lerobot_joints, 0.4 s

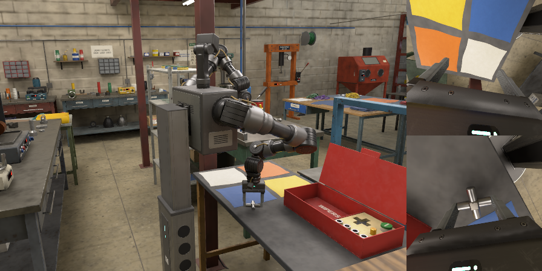R joints 69 8 -124 126 -71 -38 148, 252 -125 40, -1 0 -100, -86 51 1, 74. L joints 135 23 -146 130 -40 13 -91, 421 241 321, 0 0 -100, -100 6 0, 110. Torso joints 873. Base. Camera -575 -1353 773, 40 88 -25, 91 -42 -3
{"right_j1.pos": 68.9, "right_j2.pos": 8.4, "right_j3.pos": -123.9, "right_j4.pos": 125.8, "right_j5.pos": -71.0, "right_j6.pos": -38.0, "right_j7.pos": 147.9, "right_grip.pos": 67, "left_j1.pos": 135.1, "left_j2.pos": 23.1, "left_j3.pos": -145.9, "left_j4.pos": 130.1, "left_j5.pos": -39.8, "left_j6.pos": 12.8, "left_j7.pos": -91.3, "left_grip.pos": 100, "t1.pos": 873.2, "forward.pos": 0.0, "left.pos": 0.0, "turn_left.pos": 0.0}

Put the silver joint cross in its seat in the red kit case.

{"right_j1.pos": 75.3, "right_j2.pos": 17.5, "right_j3.pos": -122.4, "right_j4.pos": 130.9, "right_j5.pos": -69.7, "right_j6.pos": -34.1, "right_j7.pos": 139.2, "right_grip.pos": 58, "left_j1.pos": 134.8, "left_j2.pos": 23.2, "left_j3.pos": -146.0, "left_j4.pos": 130.2, "left_j5.pos": -39.8, "left_j6.pos": 12.4, "left_j7.pos": -91.4, "left_grip.pos": 100, "t1.pos": 875.1, "forward.pos": 0.0, "left.pos": 0.0, "turn_left.pos": 0.0}
